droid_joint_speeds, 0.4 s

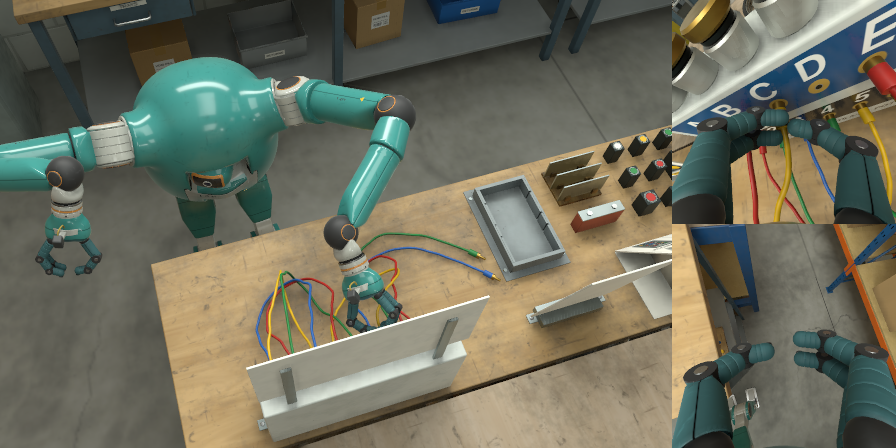R joints 163 111 -96 137 -87 105 -25, 395 -368 1099, 50 -30 -82, -27 -95 18, 18, tips 0 -18 129, 12 17 131, -12 17 130. L joints 143 67 -111 94 -115 56 -49, 721 230 1065, 80 12 -59, -23 -84 -48, 1, tips 0 12 129, 12 -4 127, -12 -8 126. Torso joints 386. Base. Camera 1156 -19 2390, -47 16 -87, 31 95 0

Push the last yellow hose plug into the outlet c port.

[0.01, 0.00, 0.01, 0.01, 0.01, 0.01, 0.00, 0.85, 0.000, 0.000, 0.000, 0.000, 0.000, 0.000, 0.000, 0.000, 0.000, 0.02, 0.05, 0.00, 0.08, -0.03, 0.03, 0.03, 0.84, 0.000, 0.025, 0.008, 0.000, -0.019, 0.005, 0.000, -0.026, 0.009, 0.000, 0.001, 0.000, -0.002]
